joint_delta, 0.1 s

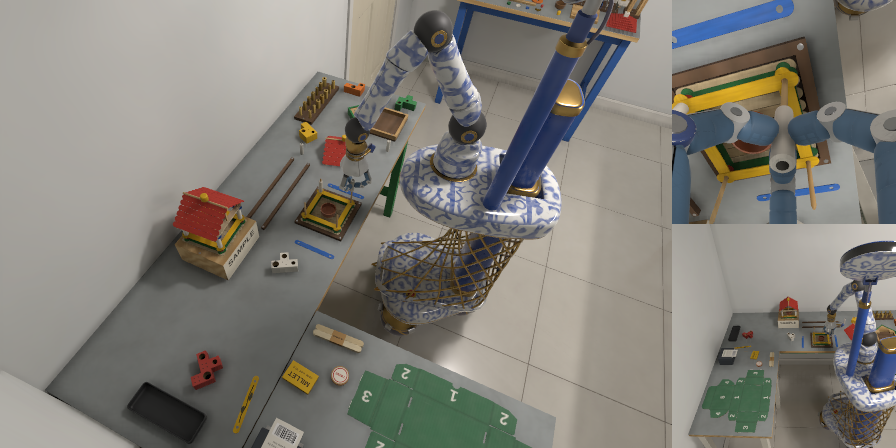R joints -6 24 17 129 -17 29 -85, 386 117 119, 0 -2 -100, -50 86 -2, 9, tips 0 -13 132, 11 6 132, -11 5 131. Torso joints 584. Base. Camera 296 1075 1183, 9 -59 -80, -98 -18 3

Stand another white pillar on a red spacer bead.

R484530483502480468519491t500502499i497498498m502498498 B500500500
